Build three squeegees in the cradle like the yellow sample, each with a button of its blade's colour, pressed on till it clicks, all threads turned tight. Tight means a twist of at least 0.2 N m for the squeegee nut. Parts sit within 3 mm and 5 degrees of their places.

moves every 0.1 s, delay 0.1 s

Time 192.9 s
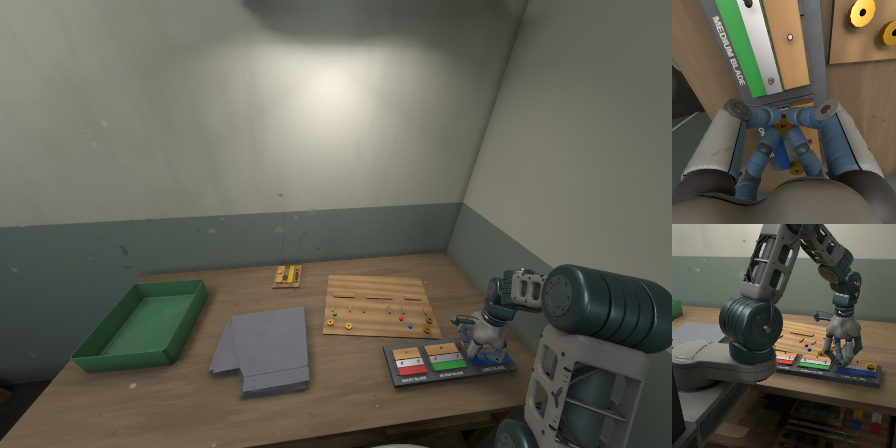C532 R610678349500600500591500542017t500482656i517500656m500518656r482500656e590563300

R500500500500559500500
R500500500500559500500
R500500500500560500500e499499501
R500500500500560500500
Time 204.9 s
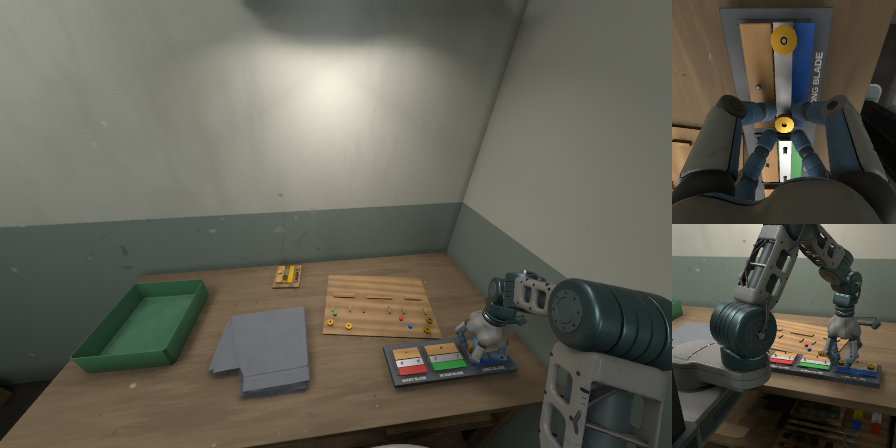C532 R611678349500600500437500422033t500474657i527500658m500527657r473500658e591567297

R500500500500503500500
R500500499500506500500t500504500i495500500m500496500r505500500
R500500500500510500500t500504500i495500500m500496500r505500500
R500500500500517500500t500504500i495500500m500496500r505500500
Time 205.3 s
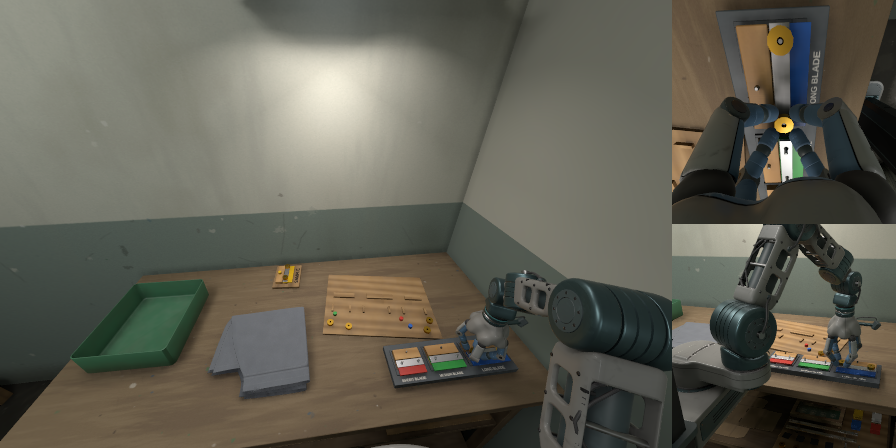C532 R611678349500600500434500425026t500478657i522500658m500523657r478500658e591566297

R500500500500526500500t500504501i495500500m500496501r506500500
R500500500500539500500t500502500i499500499m500496500r500500499
R500500500500551500500t500504498i492500496m500494497r508500496e500500500
R500500500500557500500t500511493i480500489m500482490r520500489
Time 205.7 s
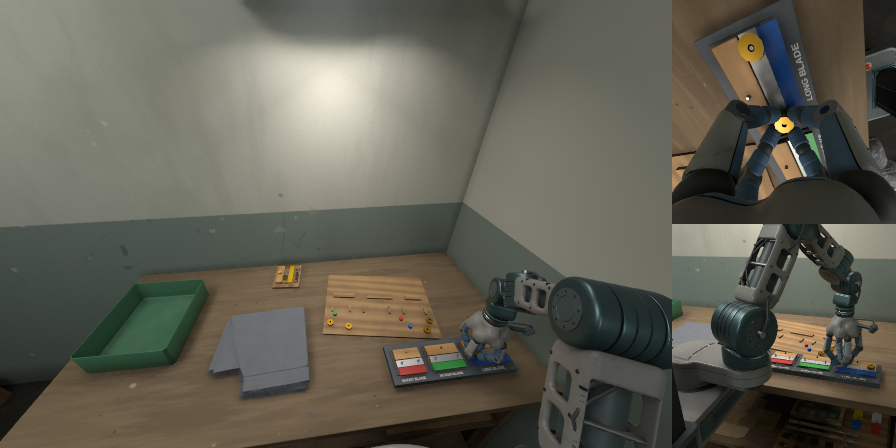C532 R611678349500600500406500465020t500481658i520500658m500520658r480500658e591566297

R500500500500558500500t500518489i470500482m500472482r530500482
R500500500500558500500t500519488i469500480m500471481r531500480
R500500500500558500500t500518490i470500481
R500499500500558500500m500472482r530500481e500500501
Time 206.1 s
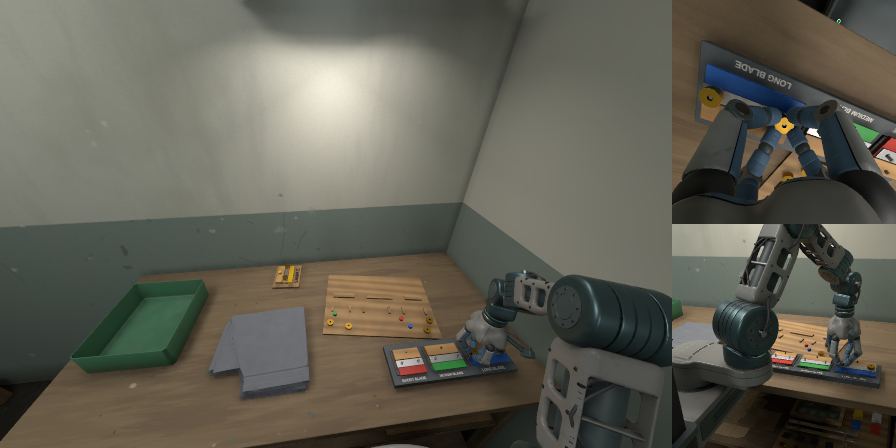C532 R611678349500600501412500547017t500483656i518500657m500518657r482500657e591565298

R500499500499558500500
R500500500500558500500
R500500501500558500500
R501500500500558500500
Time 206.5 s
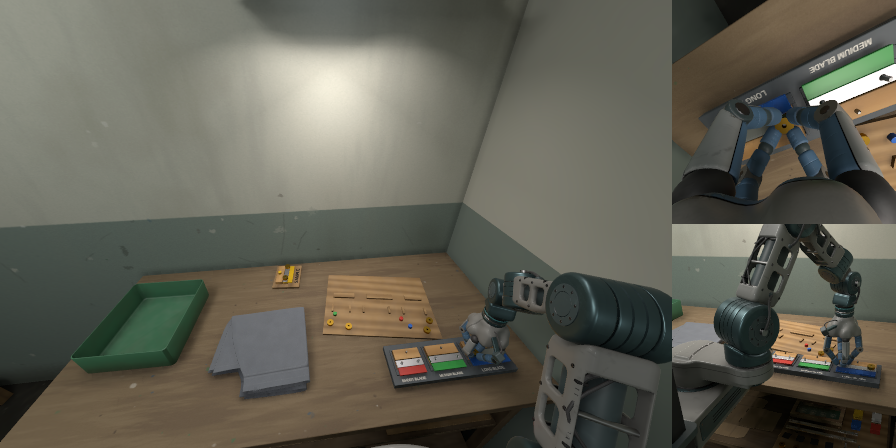C532 R610678348500600500477500597017t500483656i518500657m500518657r482500657e591565299

R501500500500558500500e500500501
R501500500500559500500
R501500500500559500500
R501500501500558500500
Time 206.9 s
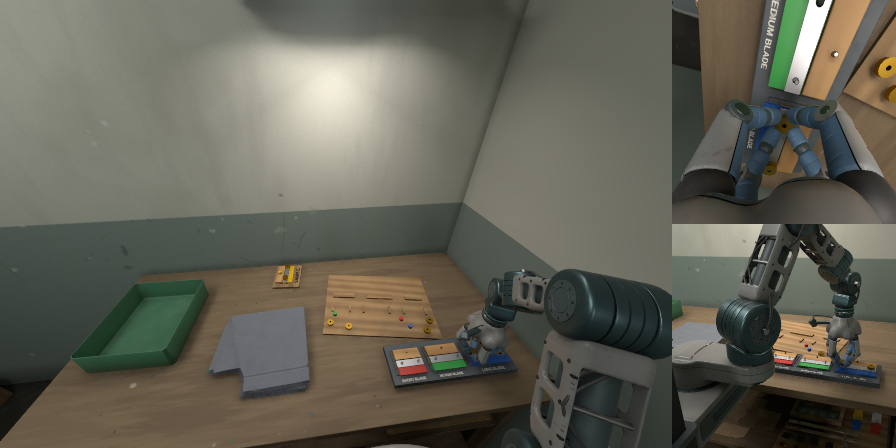C532 R611678349500600500559500581017t500483656i518500657m500518657r482500657e590564300

R501500501500558500500
R501499500500558500500
R501500500500558500500e500499500
R501500500500558500500
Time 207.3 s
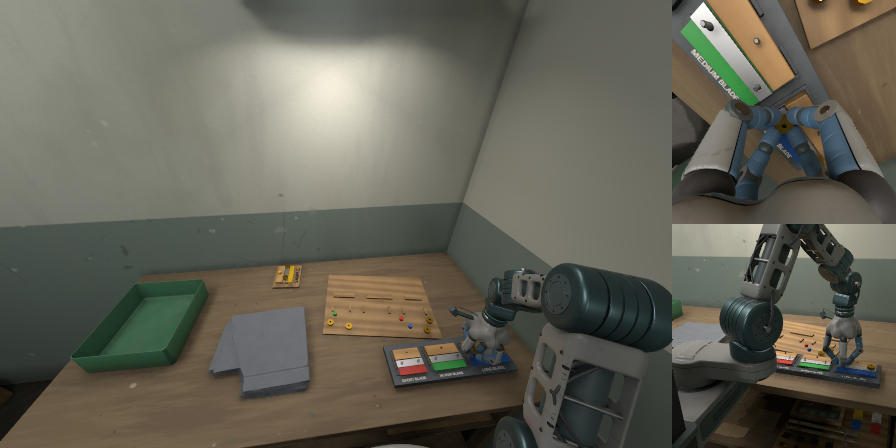C532 R611678349500600500600500509017t500483656i518500657m500518657r482500657e590563301

R501500500500558500500
R501500500500559499500
R501500500500559499500
R501500500500558500500e499499501
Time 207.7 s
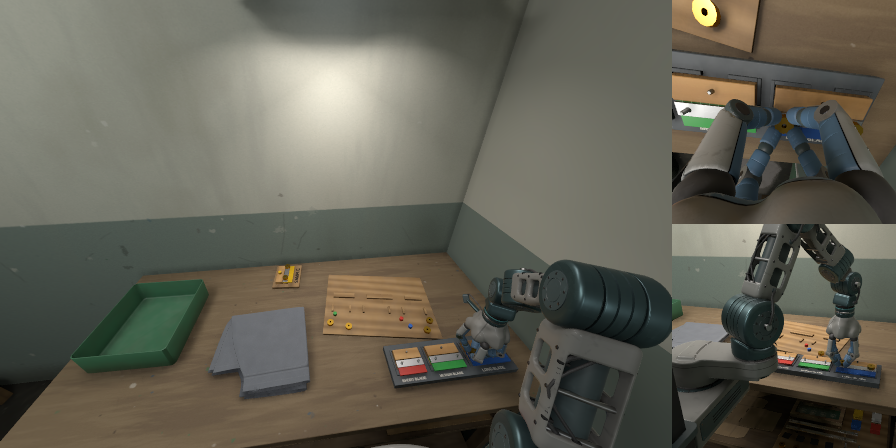C532 R611678349500600500572500430017t500483656i518500657m500518657r482500657e589562302

R501500500500558500500
R501500500500558500500
R500500500500554499500
R500500500500534499500
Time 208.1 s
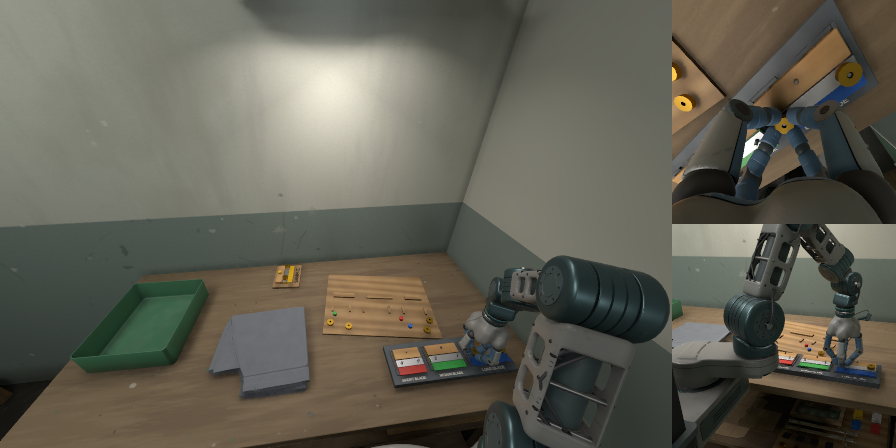C532 R611678349500600500495500400017t500483656i518500657m500518657r482500657e588561304

R500499500500513500500
hold
hold
R500500500500498500500t500513493i477500487m500478487r523500487
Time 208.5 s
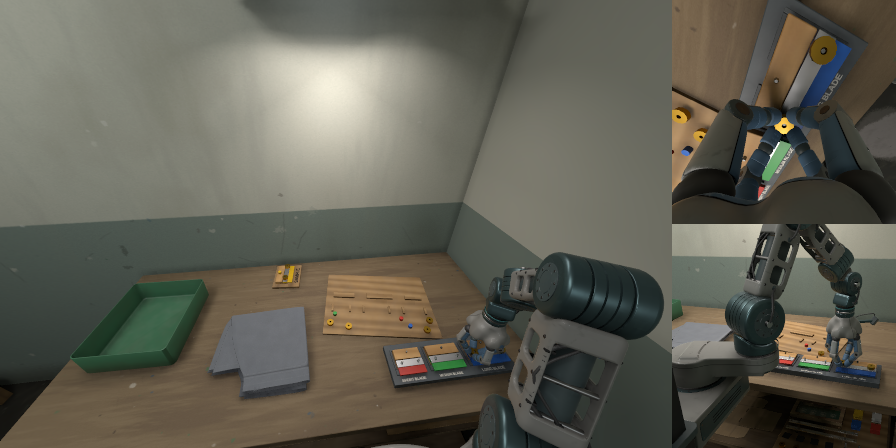C532 R611678349500600500475500403017t500483656i518500657m500518657r482500657e588561304

R500500500500495500500t500504498i492500496m500492496r508500496
R500499500500488500500t500499500i501500500m500501500r499500500
R500499500500479500500t500497500i503500500m500503500r497500500
R500499500500463500500t500495500i505500500m500505500r495500500
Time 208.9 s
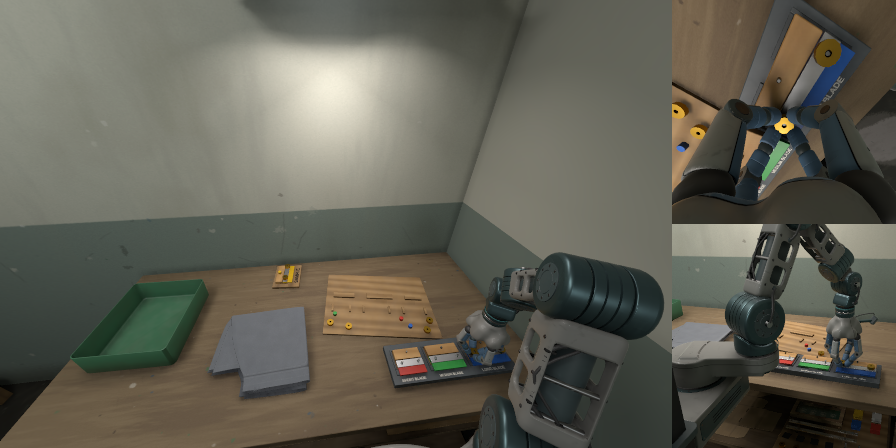C532 R611678349500600500487500401020t500481656i519500658m500520657r480500658e588561304

R500500500500449500500t500493501i507500500m500506500r493500500e504502494
R500500500500442500500
R500500499501441500500r497500500
R500500500501441500500i501500500m500501500
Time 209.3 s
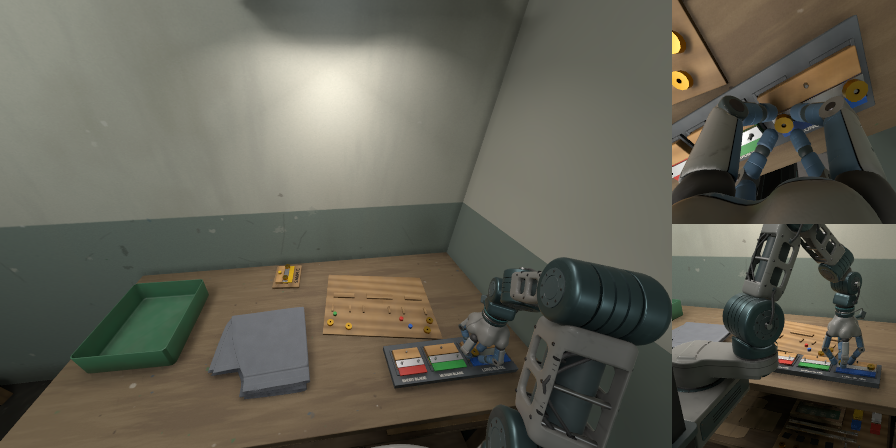C532 R611678349500600499548500412032t500475657i525500657m500526657r474500658e589562302

R500500500500441500500
R500500500500441500500
R500500500500441500500
R500499500500441500500e503504495
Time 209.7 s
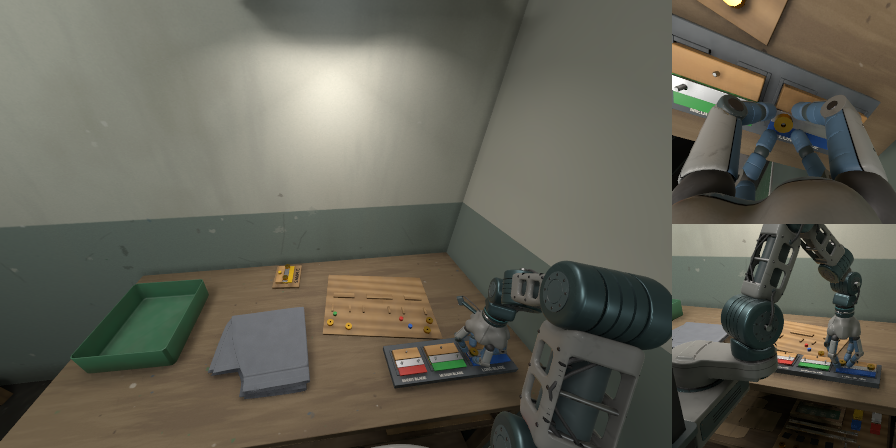C532 R611678349500600500600500491034t500474657i526500658m500527657r473500658e590563301

R500500500500441500500
R500500499500441500500
R500500501500441500500
R500500501500441500500
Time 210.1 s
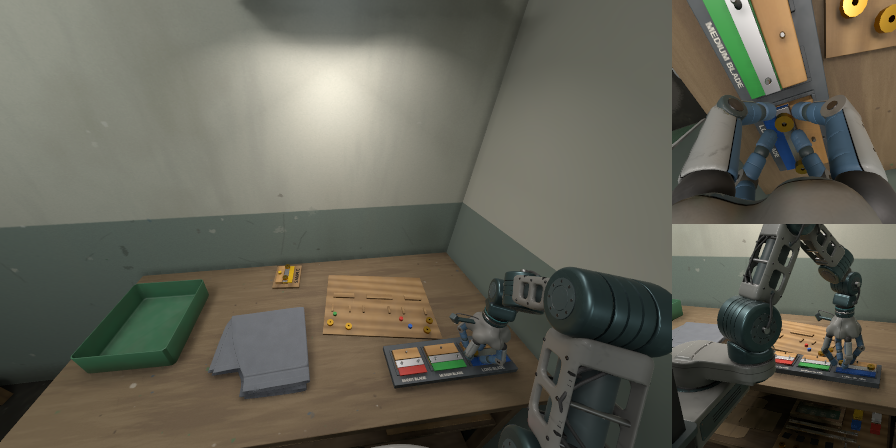C532 R611678349500600500571500571034t500474657i526500658m500527657r473500658e591564299

R500500500500441500500
R500500499500441500500
R500500500500441500500e501503496
R500500500500441500500
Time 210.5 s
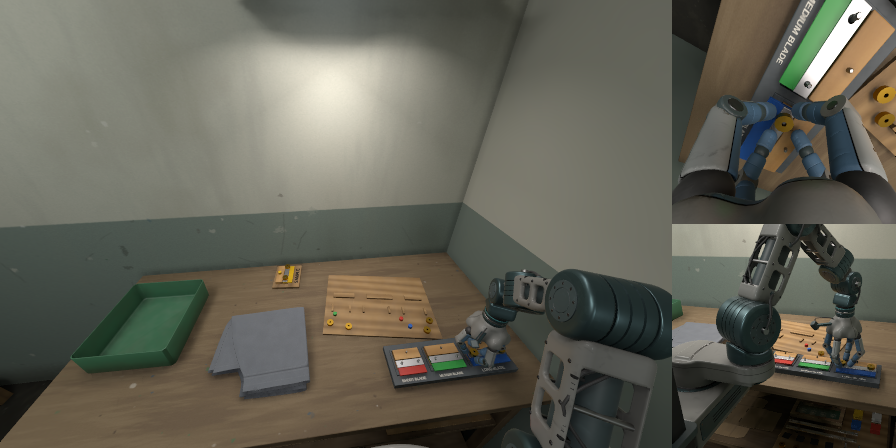C532 R611678349500600500492500600034t500474657i526500658m500527657r473500658e591565298

R500500500500441499500
R499500500500441499500
R500500500500442500500
R500499500500442500500
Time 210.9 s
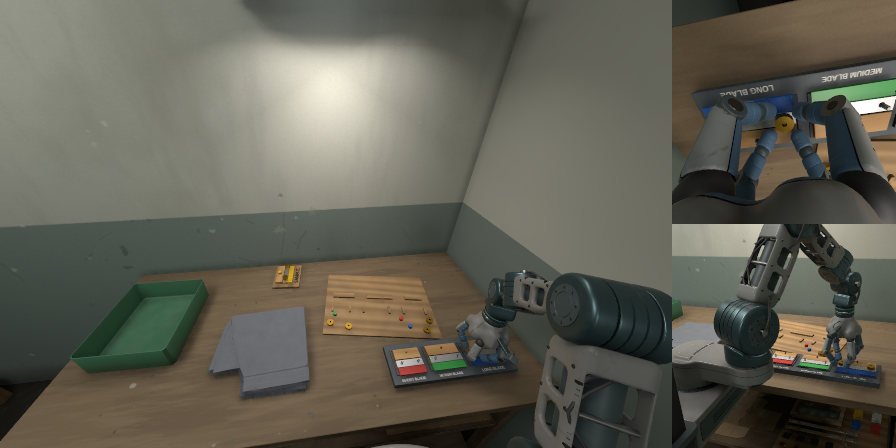C532 R611678349500600500419500558034t500474657i526500658m500527657r473500658e591565298

R500500500500441500500e501504497
R500500500500441500500
R500500499500441500500
R500500500500441500500
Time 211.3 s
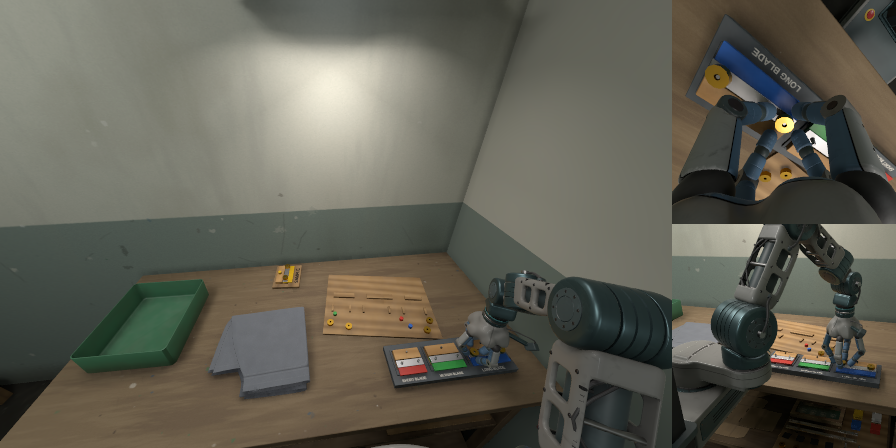C532 R611678349500600500403500476034t500474657i526500658m500527657r473500658e591566297

R499500501500445500500
R500500500500465500500
hold
R500500500500498500500
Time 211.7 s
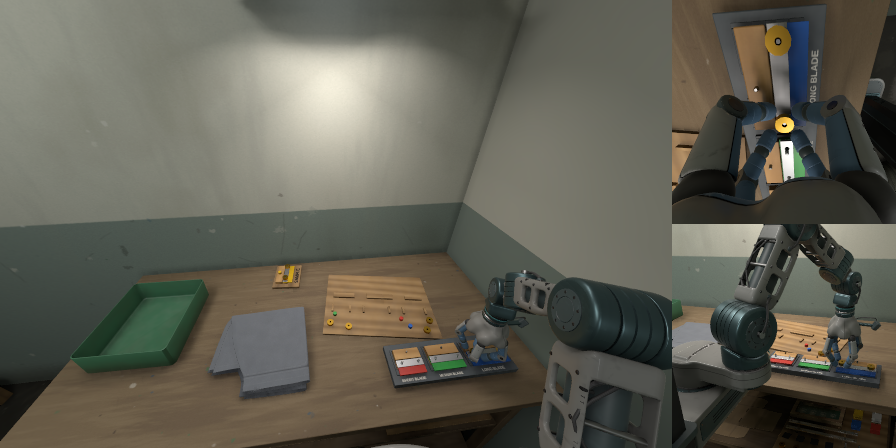C532 R611678349500600500436499423034t500474657i526500658m500527657r473500658e591566297

hold
hold
R500500500501501500500t500505500i495500500m500496500r505500500
R500500500501503500500
R500500500500506500500t500505500i495500500m500496500r505500500
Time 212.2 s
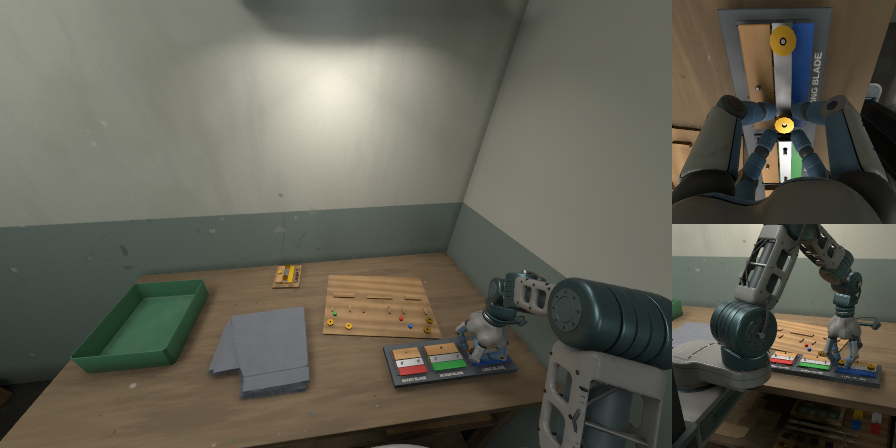C532 R611678349500600500436500423030t500476657i524500658m500525657r475500658e591566297

R500500500499510500500t500505500i495500500m500496500r506500500
R500500500500517500500t500505500i495500500m500496500r505500500
R500500500500526500500t500505500i495500500m500496500r506500500
R500500500500539500500t500501500i498500499m500499500r502500499e500501499
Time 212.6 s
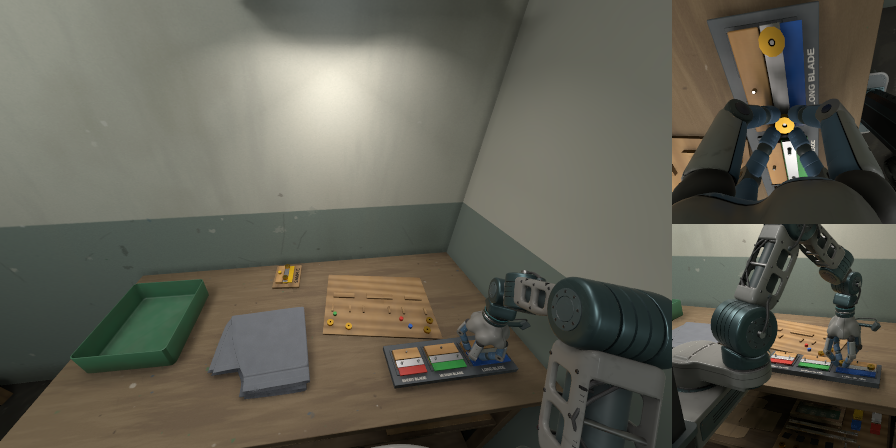C532 R611678349500600500422500438021t500481658i520500658m500521658r480500658e591566297

R500500500500551500500t500508496i487500493m500488494r514500493
R500500499500557500500t500515491i475500485m500476486r524500485
R500500500500558500500t500520488i469500480m500469481r531500480
R500499501500558500500m500471482
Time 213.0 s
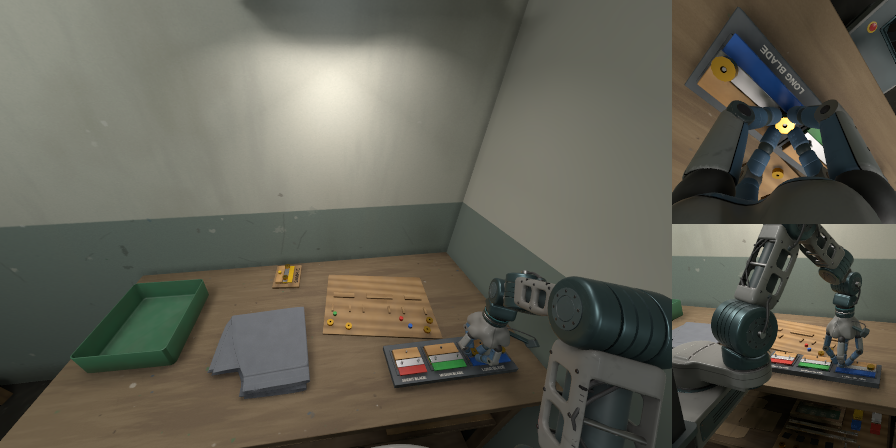C532 R611678349500600500400500496018t500483657i519500657m500520657r482500658e591566297

R500499500500558500500t500518489e500500501
R500500500500558500500
R500500500500558500500
R500500501500559500500
